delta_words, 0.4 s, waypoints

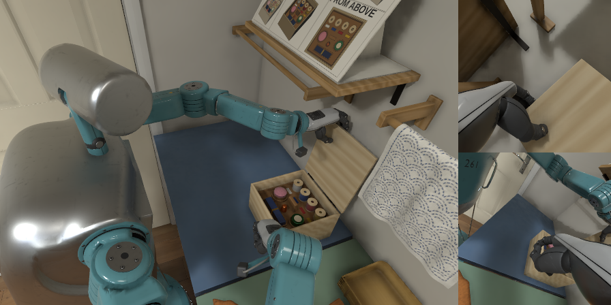R 94 613 328, 0 100 0, -5 0 100, 0, tips 33 78 94, 29 110 121, 5 40 64. L 321 489 634, 60 76 24, -71 65 -29, 32, tips 15 -24 124, 21 -71 125, 4 -71 125. Base. Camera 807, 1 67 75, 100 -2 0

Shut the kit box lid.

R down 1 near 1t500500500i500501500m500500501 L left 16 up 4 near 6 tipright 1 close 12t500492498i500506499m500503499 B500500500
